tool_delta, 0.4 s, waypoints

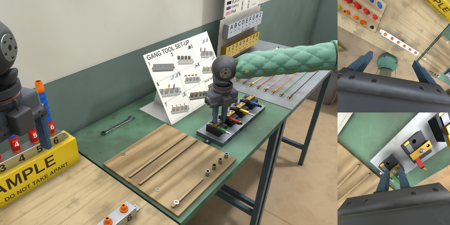R 190 621 940, 0 100 1, 93 0 37, 24. L -257 352 396, 0 100 0, 39 0 92, 110. Camera 1559, 0 53 85, 100 0 0

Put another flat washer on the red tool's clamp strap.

R500500492 L500500500500500500500
